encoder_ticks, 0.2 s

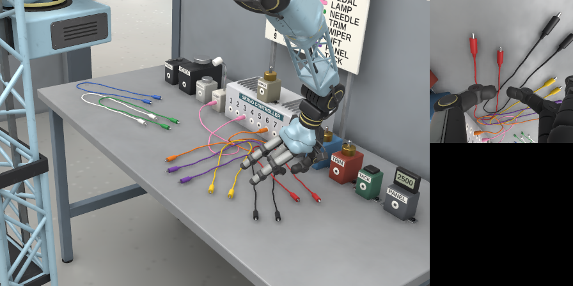R joints 68 85 44 89 -59 42 -160, 597 -328 60, 0 28 -96, -93 35 10, 18, tips 0 -21 158, 30 124 157, 0 20 160, -30 125 157. Torso joints 805. Camera -595 -1159 866, 65 61 -45, 70 -72 4
2825,3021,2545,3064,1379,2522,223,18,0,-21,158,30,124,157,0,20,160,-30,125,157,805

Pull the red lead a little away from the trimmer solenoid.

2816,3038,2538,3048,1375,2515,221,14,0,-19,157,30,122,159,0,16,158,-30,123,159,805
